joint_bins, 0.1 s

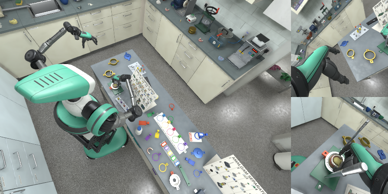R joints 47 17 -60 86 72 -67 -24, 410 86 56, -21 5 -98, 20 98 1, 31, tips 15 16 124, 15 78 126, 6 45 63, -10 43 56, -22 42 51. L joints 40 83 -17 103 93 -74 -7, 466 399 324, 0 0 -100, -92 39 0, 96, tips 15 12 123, 23 -102 125, 6 -107 125, -10 -40 66, -21 -39 59. Torso joints 331. Base. Camera -76 -483 1214, 42 19 -88, 58 -81 10

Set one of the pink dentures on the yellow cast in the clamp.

128 128 128 128 128 128 128 81 128 124 128 128 132 128 128 128 128 128 128 128 128 128 128 128 128 128 128 128 128 128 255 128 128 128 128 128 128 128 128 128 128 128 128 128 128 128 128 128 128 128
